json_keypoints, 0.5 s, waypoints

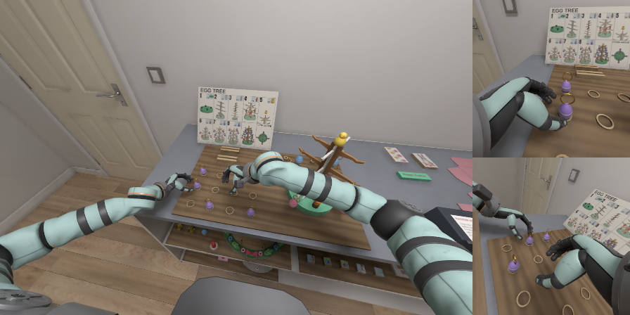R 427 101 124, -22 36 -91, 84 55 1, 40, tips 12 13 104, 20 66 105, 5 66 105. L 462 275 47, 34 -62 -71, -87 -49 0, 40, tips 13 -13 104, 20 -66 106, 5 -65 106. Base. Head 10 41. Camera 112 16 584, 70 13 -70, 17 -99 -1
{"right": {"points": [452.8, 57.8, 232.9, 401.4, 84.6, 123.7, 451.7, 117.3, 124.5], "thumb": [12.4, 13.2, 104.3], "index": [20.4, 65.9, 105.4], "middle": [5.1, 65.5, 105.0]}, "left": {"points": [420.4, 349.0, 131.8, 435.6, 260.1, 47.2, 487.7, 289.1, 47.1], "thumb": [12.7, -13.3, 104.5], "index": [20.5, -65.6, 105.7], "middle": [5.1, -65.3, 105.5]}, "base": [0.0, 0.0, 0.000], "head": [0.167, 0.709]}

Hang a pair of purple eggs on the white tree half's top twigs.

{"right": {"points": [428.8, 108.3, 154.4, 373.4, 145.8, 50.4, 425.8, 175.1, 50.3], "thumb": [12.5, 13.9, 104.3], "index": [20.4, 66.1, 105.5]}, "left": {"points": [422.0, 344.9, 129.8, 437.1, 256.0, 45.2, 489.3, 285.0, 45.1], "thumb": [12.9, -13.9, 104.5], "index": [20.4, -65.8, 105.7]}}
